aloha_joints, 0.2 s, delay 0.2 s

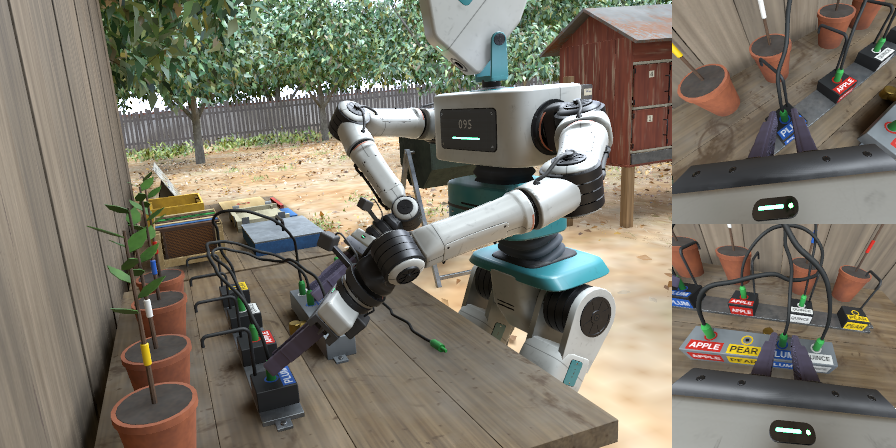R joints 100 -7 -130 97 -139 80 133, 561 10 869, 84 -12 -53, -14 -99 0, 26. L joints 76 42 -86 52 -58 38 -50, 734 275 875, 60 -49 -64, -63 -78 0, 26. Torso joints 337. Base. Camera 944 1036 1266, -39 -89 -23, -91 41 -9
[1.318, 0.732, -1.506, 0.910, -1.011, 0.666, -0.872, 0.20, 1.746, -0.124, -2.260, 1.690, -2.427, 1.394, 2.314, 0.20, 0.337, 0.000, 0.000, 0.000]

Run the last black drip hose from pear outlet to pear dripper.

[1.473, 0.759, -1.573, 0.921, -1.080, 0.906, -0.815, 0.20, 1.896, 0.053, -2.167, 1.918, -2.323, 1.247, 2.139, 0.20, 0.337, 0.000, 0.000, 0.000]
